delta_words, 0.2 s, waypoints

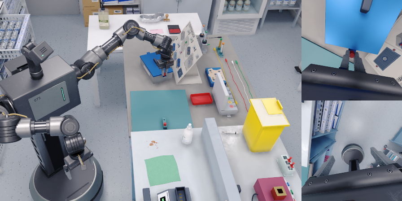R -281 1279 780, 0 100 0, -74 0 -68, 110. L 149 1438 1659, 1 100 0, 91 -1 41, 14. Base. Camera 1532, 3 72 69, 100 -4 0

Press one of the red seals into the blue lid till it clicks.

R right 3 away 1 tipaway 0 L down 18 tipleft 1 close 14 B500500500
